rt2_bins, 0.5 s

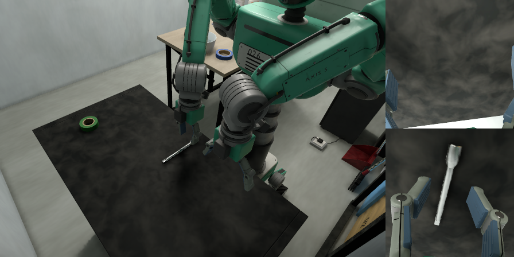R 500 -8 960, 0 0 -100, 0 100 0, 46. L 553 188 1031, -1 0 -100, 1 100 0, 116. Base. Camera 862 371 1510, -50 -50 -70, -73 68 4

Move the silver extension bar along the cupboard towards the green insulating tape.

0 129 127 128 128 128 128 155 128 126 128 128 128 128 0 128 128 128
